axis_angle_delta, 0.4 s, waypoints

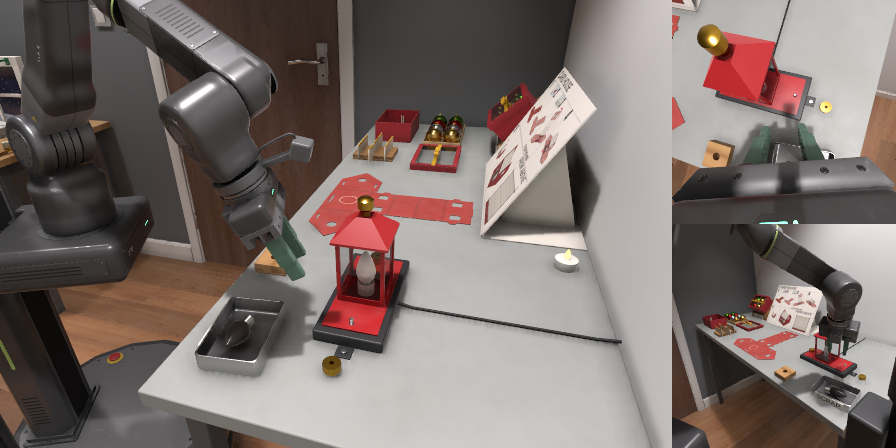R 515 -388 123, 40 3 -92, -8 -99 -7, 39. Base. Camera 520 -906 451, 9 88 -47, 99 -12 -4

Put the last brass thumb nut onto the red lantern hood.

position: 1.5 -9.0 -3.3; rotation: -0.14 0.10 0.99 38.2; gripper: 4.2
base: 0.0 0.0 0.0
